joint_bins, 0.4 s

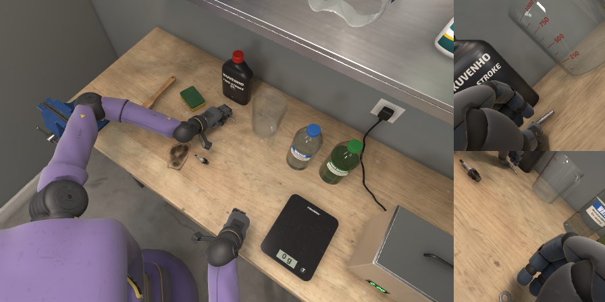R joints 103 -4 -98 79 -108 52 -141, 505 168 47, 0 1 -100, 61 79 1, 19, tips 16 23 105, 26 57 107, 7 57 107. L joints 49 84 -58 109 12 -60 93, 533 571 11, 34 29 -90, -69 -57 -44, 20, tips 27 -48 98, 26 -84 107, 7 -84 107. Torso joints 270. Camera 462 3 891, 7 45 -89, 99 -17 -1

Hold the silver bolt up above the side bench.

128 128 128 128 128 128 128 57 128 128 128 128 128 128 128 128 128 127 126 128 122 127 132 127 63 128 128 128 128 128 128 128 128 128 128
